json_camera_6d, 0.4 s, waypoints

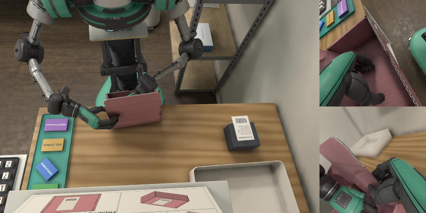R -181 26 823, 80 -21 56, 47 81 -36, 4, tips 16 44 119, 21 63 124, 4 62 123, -13 65 121, -27 67 109. L -112 0 981, 19 37 91, 95 -31 -7, 61, tips 15 -8 125, 21 -83 125, 4 -85 125, -12 -86 121, -28 -88 110. Base. Camera 1696, 5 -43 -90
{"right": {"position": [-0.181, 0.026, 0.823], "rotation": [0.376, -0.552, -0.744, 0.468, 0.806, -0.362], "gripper": 0.004, "thumb": [0.016, 0.044, 0.119], "index": [0.021, 0.063, 0.124], "middle": [0.004, 0.062, 0.123], "ring": [-0.013, 0.065, 0.121], "little": [-0.027, 0.067, 0.109]}, "left": {"position": [-0.112, 0.000, 0.981], "rotation": [-0.259, -0.877, 0.405, 0.948, -0.311, -0.068], "gripper": 0.061, "thumb": [0.015, -0.008, 0.125], "index": [0.021, -0.083, 0.125], "middle": [0.004, -0.085, 0.125], "ring": [-0.012, -0.086, 0.121], "little": [-0.028, -0.088, 0.110]}, "base": [0.000, 0.000, 0.000]}

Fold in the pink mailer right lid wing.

{"right": {"position": [-0.176, 0.026, 0.821], "rotation": [0.372, -0.555, -0.744, 0.472, 0.803, -0.363], "gripper": 0.000, "thumb": [0.020, 0.067, 0.108], "index": [0.020, 0.042, 0.117], "middle": [0.004, 0.054, 0.121], "ring": [-0.013, 0.061, 0.121], "little": [-0.027, 0.062, 0.109]}, "left": {"position": [-0.110, 0.003, 0.990], "rotation": [-0.262, -0.878, 0.400, 0.942, -0.323, -0.091], "gripper": 0.071, "thumb": [0.015, -0.008, 0.125], "index": [0.021, -0.100, 0.124], "middle": [0.004, -0.089, 0.126], "ring": [-0.012, -0.086, 0.121], "little": [-0.028, -0.088, 0.110]}, "base": [0.000, 0.000, 0.000]}
